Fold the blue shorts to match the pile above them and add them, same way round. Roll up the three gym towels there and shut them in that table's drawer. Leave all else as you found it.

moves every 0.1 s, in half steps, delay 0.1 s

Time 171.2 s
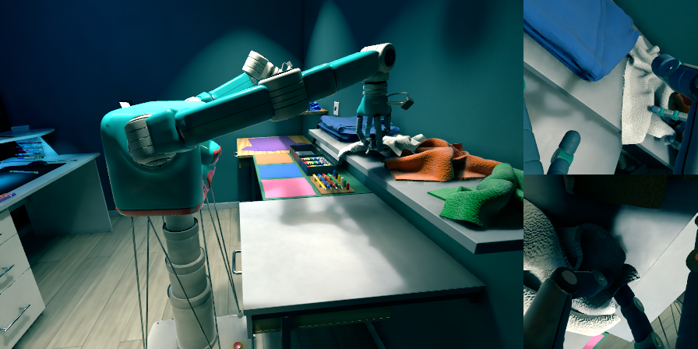C519 R574542431505600498401506516002t500494621i585500617m500510623r419500620e510507400 L540515491586550504550413503085t500550623i595500610m500451623r404500608e496496561

R487482465498496495500
R489488466500494496500
R489492466500494496500
R491494463500496496500e486494454
R491494463501496494500
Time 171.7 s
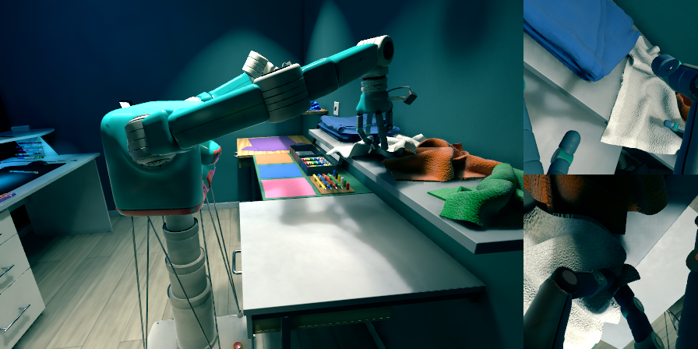C519 R571539422511599498401511511002t500494621i585500617m500510622r419500620e508506386 L540515491586550504550413503085t500550623i595500610m500451623r404500608e496496561

R488494464499494493500
R488494464498494495500
R491494463500494496500
R491494467500494496500
R492496479
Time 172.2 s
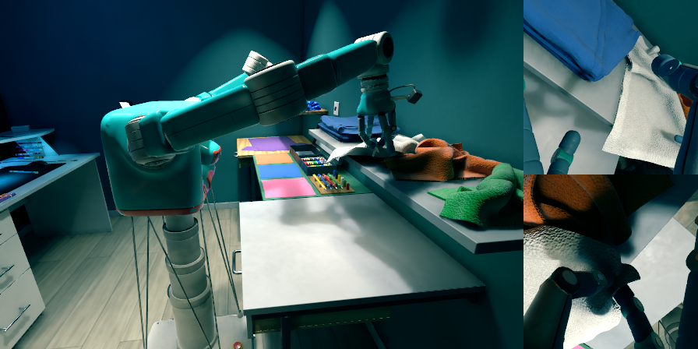C519 R569538412516599498402516506002t500494621i585500617m500509622r419500620e504505374 L540515491586550504550413503085t500550623i595500610m500451623r404500608e496496561

hold
hold
hold
hold
hold
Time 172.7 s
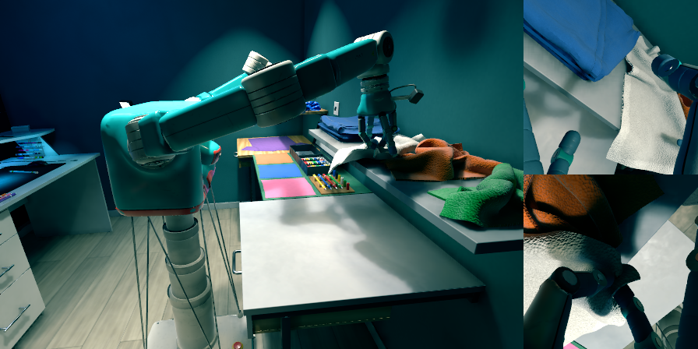C519 R569538410517599498402517505002t500494621i585500617m500509622r419500620e503505371 L540515491586550504550413503085t500550623i595500610m500451623r404500608e496496561

hold
hold
hold
hold
hold
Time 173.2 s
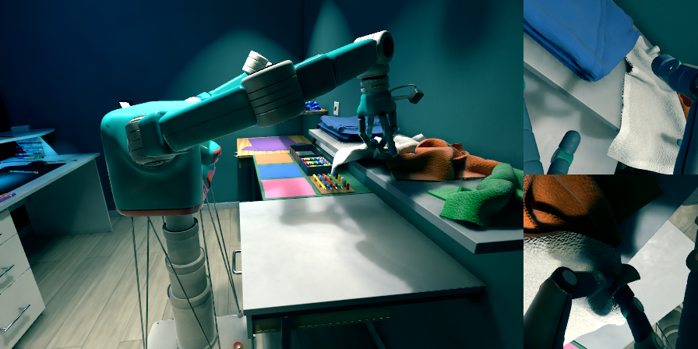C519 R569538410517599498402517505002t500494621i585500617m500509622r419500620e503505371 L540515491586550504550413503085t500550623i595500610m500451623r404500608e496496561

hold
hold
hold
hold
hold
L493512497487502505500t500494500m500507500
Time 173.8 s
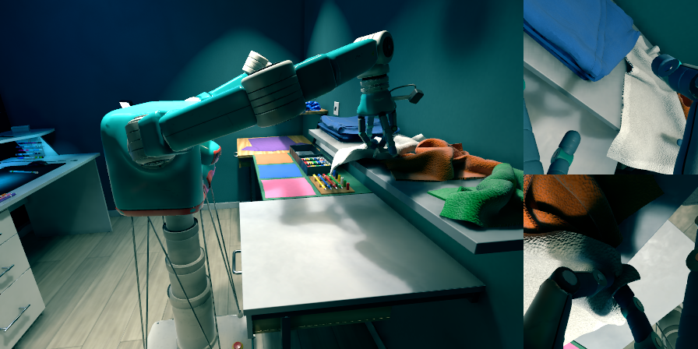C519 R569538410517599498402517505002t500494621i585500617m500509622r419500620e503505371 L540515491586550504550413503085t500550623i595500610m500451623r404500608e496496561

L488526492474506508500t500488500m500512500
L488532492469506510500m500512500
L489532490469506510500t500489500m500512500
L489532490469508510500t500496499i501500499m500506499r501500501
L488532492469508510500t500486496i499500500m500520494r503500503
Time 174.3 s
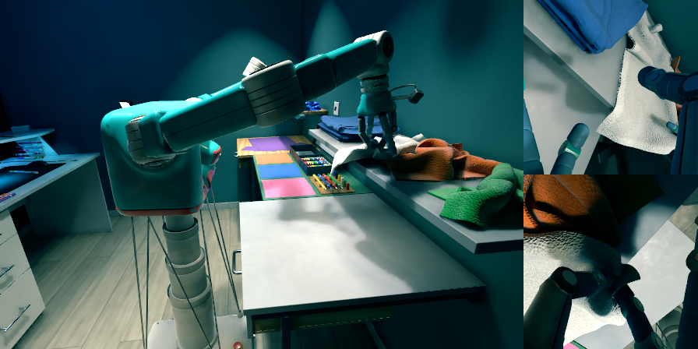C519 R569538410517599498402517505002t500494621i585500617m500509622r419500620e503505371 L538523489582556487557421520058t500536623i595500610m500465623r404500608e497504566

L488532492469508510500t500498500i502500498m500501500r501500500
L487532490469508510500t500489498i501500499m500515496r501500501
L489532490469506510500t500503502m500494503r498500498
L489532490469506510500i502500498
L488534492469508510500
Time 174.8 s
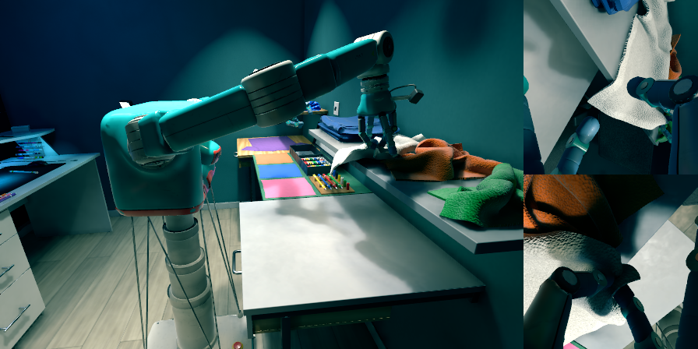C519 R569538410517599498402517505002t500494621i585500617m500509622r419500620e503505371 L536533486575556465566435538040t500528622i592500612m500474622r406500610e497517575

L488532492469508510500i503500497e488550530
L489532490471508511500i506500495
L489534490471508511500
L489534490469506510500i503500497
L488534492469506510500i502500498
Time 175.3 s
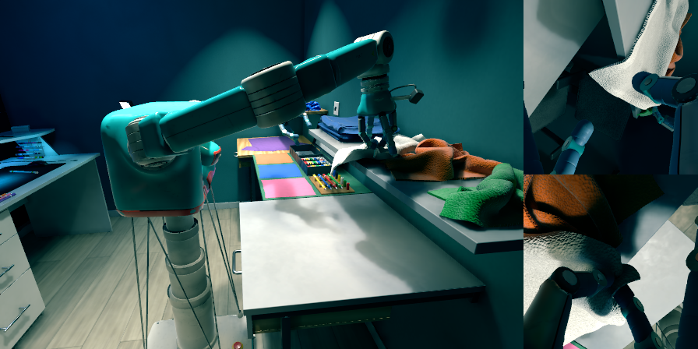C519 R569538410517599498402517505002t500494621i585500617m500509622r419500620e503506371 L533543483566550444575455549050t500532623i595500609m500469623r405500610e494532582

L492532489469508510500
L497532488469508510500i502500498
L504532486469508510500i503500497e475564510
L509532485469508510500e476560504
L512530484469506510500i502500498e478560499
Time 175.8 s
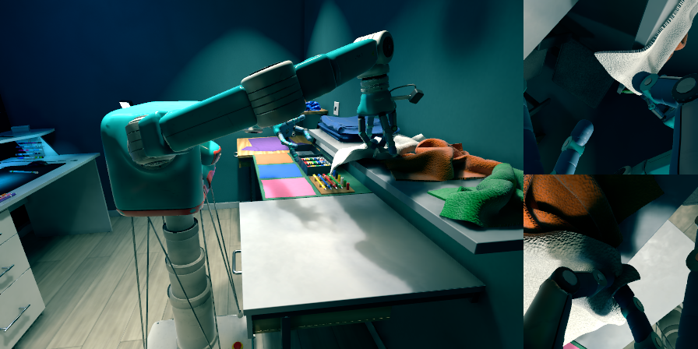C519 R569538410517599498402517505002t500494621i585500617m500509622r419500620e503506371 L533552479557536427582478553050t500532623i594500611m500469623r405500610e488550587

L512532484469506510500e478562494
L512530484469506510500e479556492
L512530484469506510500
L511530481469508510500i502500498
L513532482469508510500
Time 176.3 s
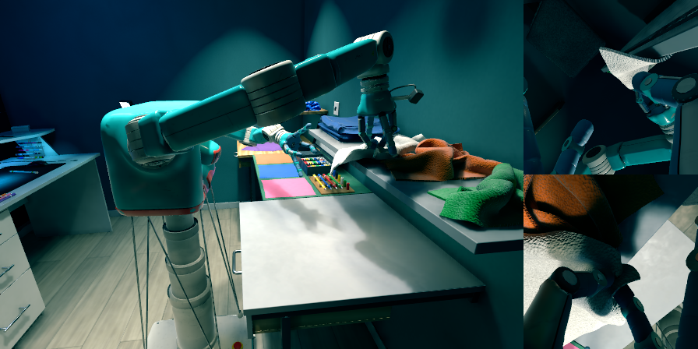C519 R569538410517599498402517505002t500494621i585500617m500509622r419500620e503505371 L537561474550518415586502551050t500532623i593500611m500469623r405500610e483566585

L512532484469506510500
L513530482469506510500i502500498
L523522475469506510500
L532516469472506509500i502500498
L542510462474506508500i504500496
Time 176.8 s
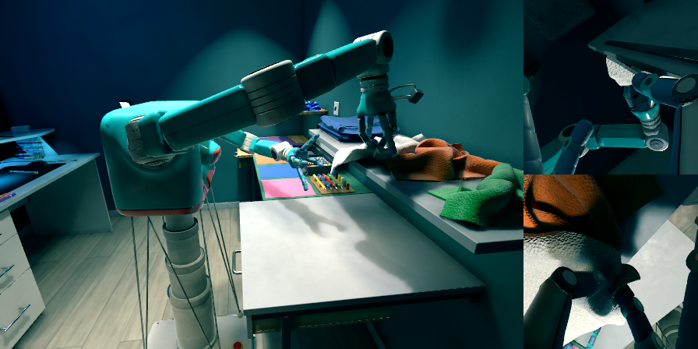C519 R569538410517599498402517505002t500494621i585500617m500509622r419500620e503505371 L542568468543496410588524541050t500532623i592500612m500469623r405500610e482574580

L542504462477506507500
L525498474485504504500
hold
hold
L497498501
